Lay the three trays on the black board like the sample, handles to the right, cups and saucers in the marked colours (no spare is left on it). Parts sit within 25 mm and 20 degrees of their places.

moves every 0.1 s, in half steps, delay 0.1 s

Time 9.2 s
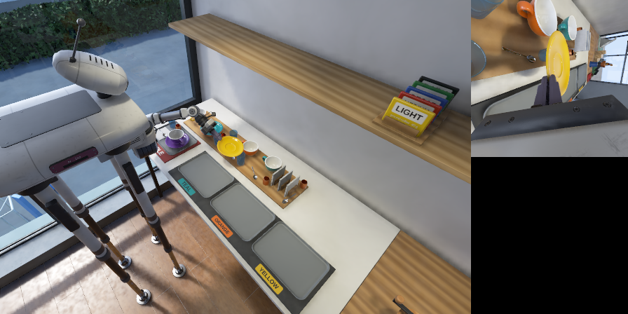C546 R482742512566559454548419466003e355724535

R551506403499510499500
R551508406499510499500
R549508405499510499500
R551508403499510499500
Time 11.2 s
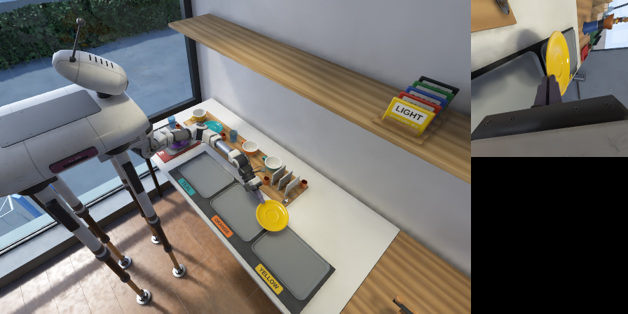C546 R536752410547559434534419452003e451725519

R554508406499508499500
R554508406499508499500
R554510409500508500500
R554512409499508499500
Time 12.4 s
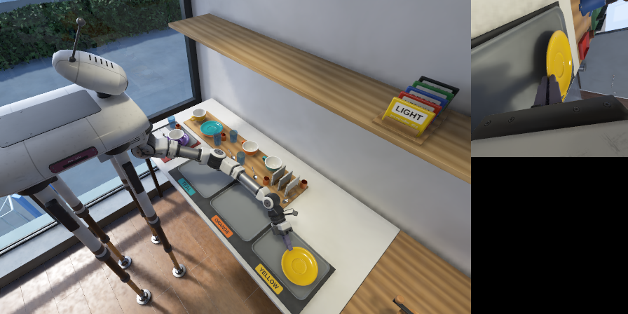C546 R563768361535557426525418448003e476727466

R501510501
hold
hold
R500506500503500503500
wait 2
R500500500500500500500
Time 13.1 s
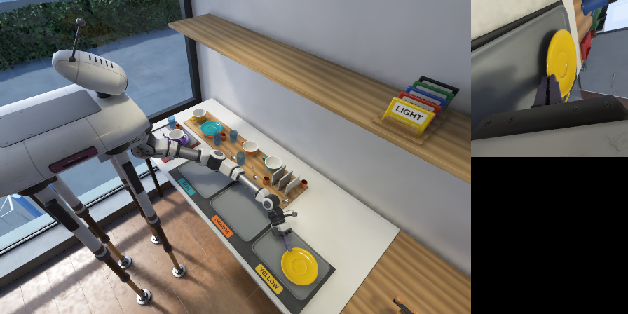C546 R563770361536557426524418448003e475728465

hold
hold
hold
R500500500500500500500
hold
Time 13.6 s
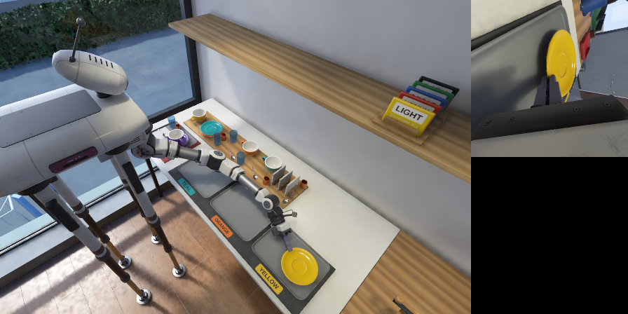C546 R563770361536556426524417449003e475728466

hold
hold
R500502500501500501511
hold
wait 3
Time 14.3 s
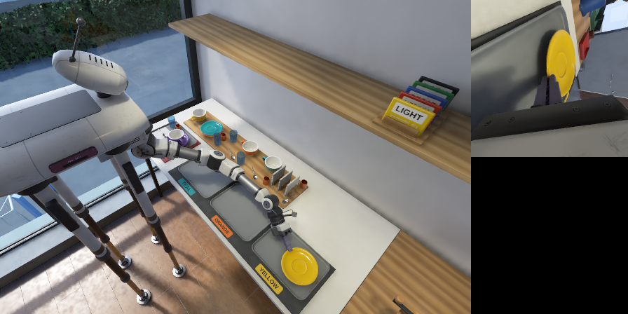C546 R563770361536556425523417449012e475728466

hold
R499494504501500501500
R490482523504498504500
R483468541506494502500
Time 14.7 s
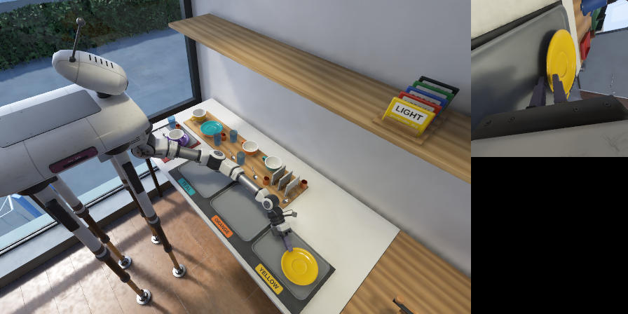C546 R562770362536557426524418448014e475727468

R478464550504490501500
R471470554503488503500
R460482572504484504500
R449492588506480502500e466500598
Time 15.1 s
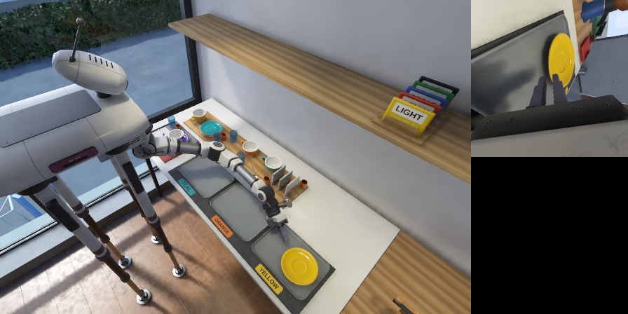C546 R558763372540560430529420448014e474723480

R445496595506480502500e456508598
R444498597504480504500e449514591
R445500598506478505500e443518583
R444500600506478505500
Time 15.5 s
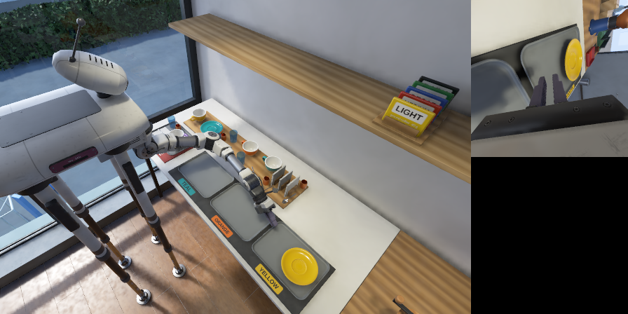C546 R545762394549563440540423451014e462726506

R444500600504478504500
R444502600504480504500
R445502598505480507500
R445502598505478507500
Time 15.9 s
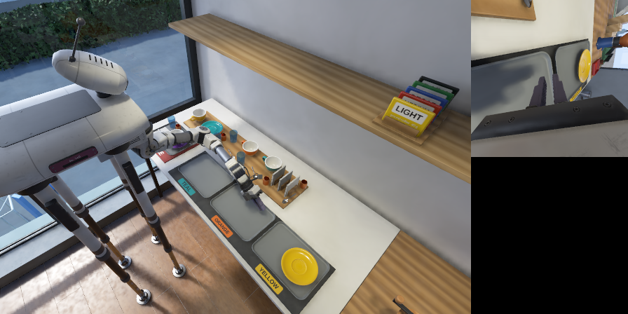C546 R532762416556567451549425455014e446728521

R444502600503478505500
R444502603503478505500
R445502601505478507500
R444502600505480507500
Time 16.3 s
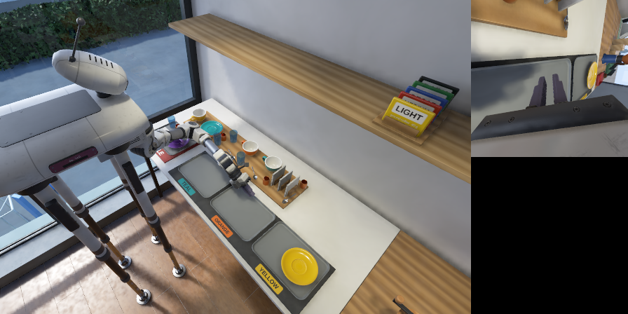C546 R521762434561569461558428462014e432729530

R442502601503480505500
R442502601503478505500
R444502600505478507500
R444502600503480508500e398484525
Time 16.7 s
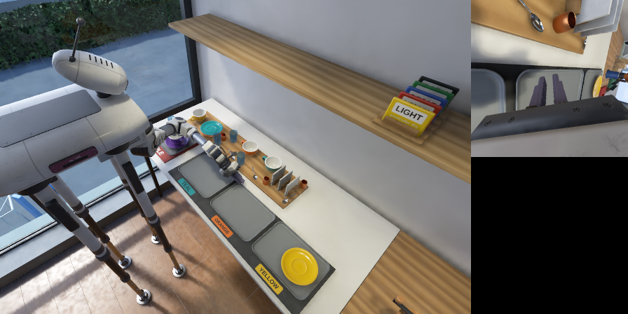C546 R507762458564573474567431472014e406727541

R444500603502480507500
R442500601502478507500
R441500600502478507500
R441500600502478507500
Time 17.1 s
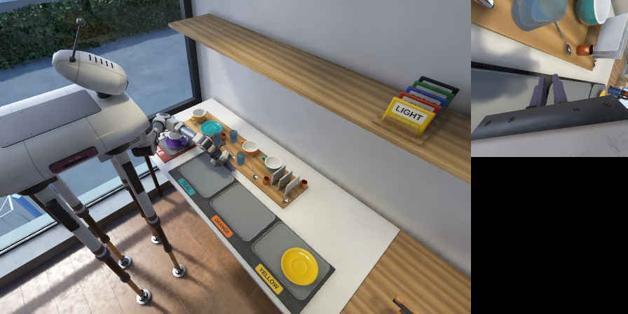C546 R496762477563576484573435481014e388723543

R442500601502478507500
R442500598500478506500
R441500597500480506500
R441500597500480506500e412470473
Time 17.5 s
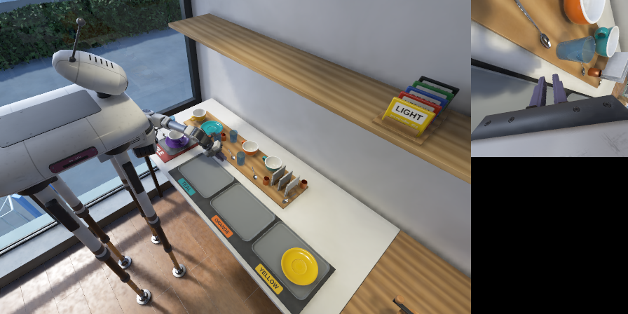C546 R482762502561579496579438495014e360714540

R442500598500478506500e422470471
R442500598499478507500e427470470
R441500600499478507500e436468470
R439500599499478507500e444472469
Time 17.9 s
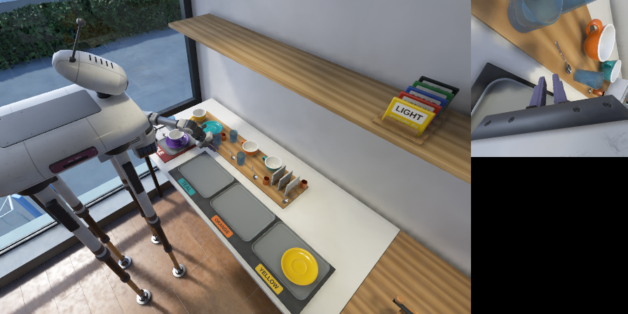C546 R469762523558582505581442508014e344708533

R439500599500478506500
R441498597500480506500
R438498597499480507500
R439500596499478507500
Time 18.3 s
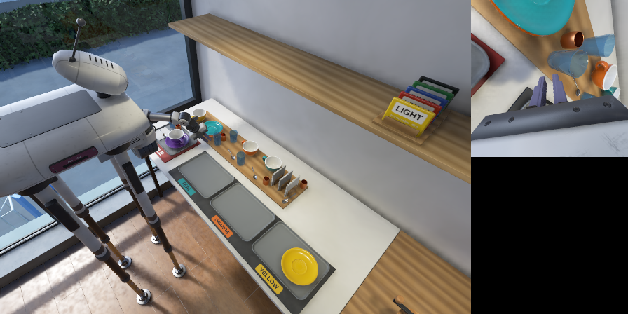C546 R455761544552584513582446521014e334702527

R441500594500478506500
R443500588499480504500
R453500574499484504500
R465500555499488504500
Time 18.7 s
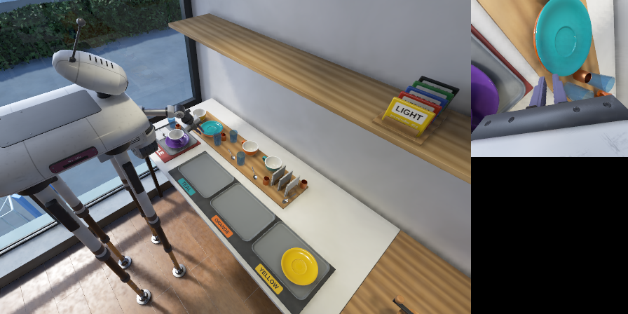C546 R444761562547586519580449533014e330699524

R482500529
hold
hold
hold
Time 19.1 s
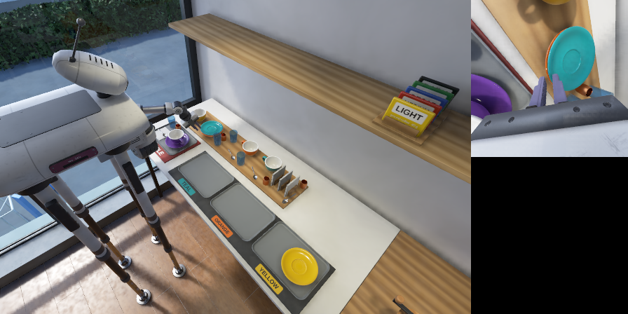C546 R439761569544587521579451537014e330698524

hold
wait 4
R512520505500498500508e513520509
R522536509
R520538510
